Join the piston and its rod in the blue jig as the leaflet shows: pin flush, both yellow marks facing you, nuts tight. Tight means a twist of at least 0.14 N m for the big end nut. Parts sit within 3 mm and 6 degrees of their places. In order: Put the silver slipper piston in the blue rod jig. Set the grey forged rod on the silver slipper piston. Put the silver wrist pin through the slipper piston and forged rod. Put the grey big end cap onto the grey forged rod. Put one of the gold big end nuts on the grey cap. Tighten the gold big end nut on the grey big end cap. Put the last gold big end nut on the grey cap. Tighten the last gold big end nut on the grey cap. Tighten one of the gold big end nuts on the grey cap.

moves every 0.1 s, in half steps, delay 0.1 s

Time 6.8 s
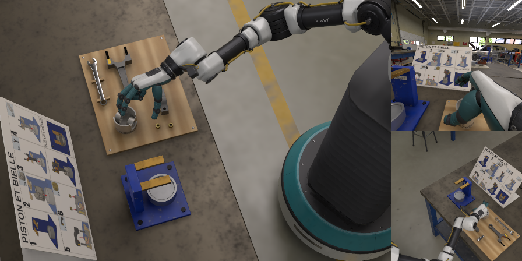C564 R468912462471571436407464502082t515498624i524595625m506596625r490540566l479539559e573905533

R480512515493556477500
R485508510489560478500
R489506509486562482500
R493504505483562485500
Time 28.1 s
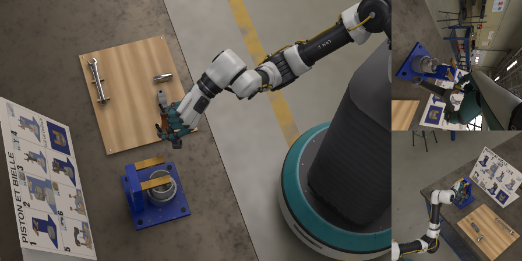C564 R493885435422563500499498400048t517504624i516589625m506546562r490543556l478542550e572909492

R541484414502454510500
R523496428499464513500
R502504452496480517500
R490510474495494515500
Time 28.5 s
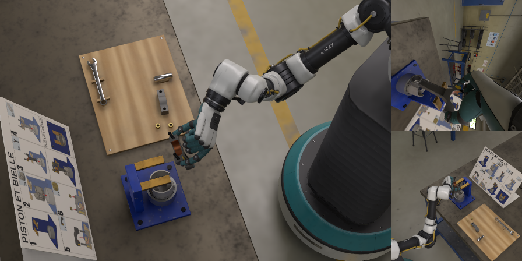C564 R499883417420555476528500404048t517505624i516589625m506546562r490543556l478542550e575909485

R488508486496498512500
R493502492497498508500
R498498494498500505500
hold
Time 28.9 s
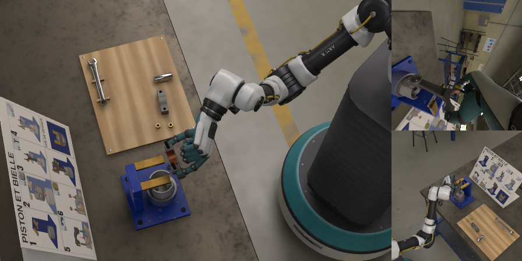C564 R496885415417549474529500404048t517505624i516589625m506546562r490543556l478542550e576910485

hold
hold
hold
hold
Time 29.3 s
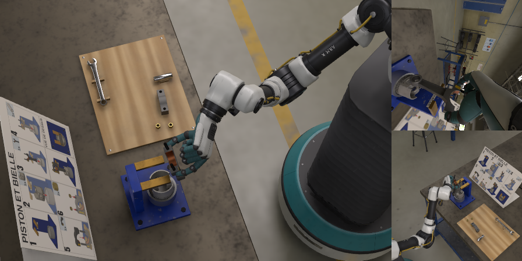C564 R496885415416549475529500404048t517505624i516589625m506546562r490543556l478542550e576910484

hold
R494492496
R483492494499498498500
R468492489500498496500
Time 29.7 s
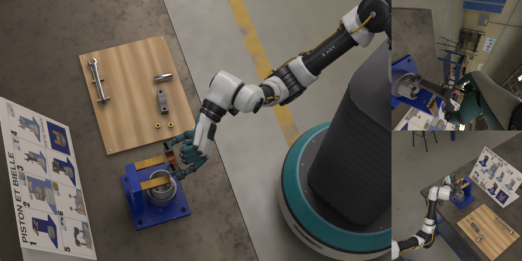C564 R495885414417549475529500404048t517505624i516589625m506546562r490543556l478542550e575909484

R461492488502498495500
R463490489502500495500
R471490492502500495500
R481490495
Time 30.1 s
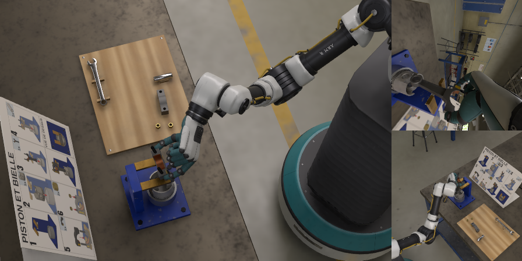C564 R487885412419553475530500405048t517505624i516589625m506546562r490543556l478542550e571902480

R490492496t498531496
R494494496500500500500
hold
R502492499
